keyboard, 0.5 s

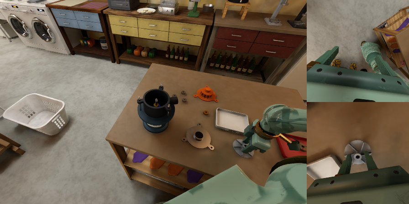R 394 548 239, 0 100 1, -48 1 -88, 38. L -508 216 92, 0 100 0, 92 0 39, 110. Base. Head -23 48. Camera 574, 0 74 67, 100 0 0

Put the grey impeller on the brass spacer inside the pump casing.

R> d1 r1 x38
